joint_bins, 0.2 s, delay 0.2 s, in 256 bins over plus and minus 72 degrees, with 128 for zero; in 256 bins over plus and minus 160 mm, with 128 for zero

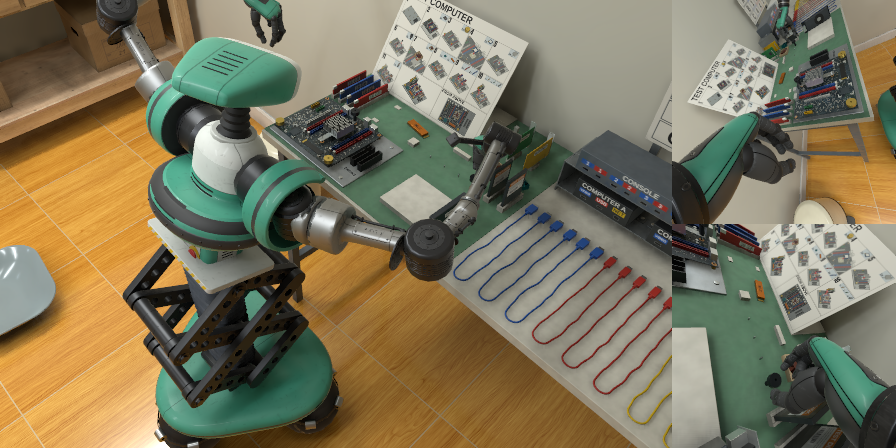R joints 115 71 -89 92 109 -65 -26, 588 -315 908, 0 0 -100, 71 70 0, 19, tips 15 23 124, 15 71 126, 6 44 74, -10 40 66, -22 39 59. L joints 27 126 -7 100 158 -70 -63, 455 364 1025, 1 0 -100, -49 87 0, 13, tips 15 -33 125, 24 -61 126, 7 -61 126, -10 -41 66, -21 -39 59. Torso joints 131. Base. Camera -416 -951 1964, 44 51 -74, 76 -65 -1

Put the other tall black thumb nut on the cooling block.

127 128 128 129 127 129 128 51 128 128 128 128 128 128 128 128 128 128 128 128 128 128 128 128 128 128 128 128 128 128 36 128 128 128 128 128 128 128 128 128 128 128 128 128 128 128 128 128 128 128
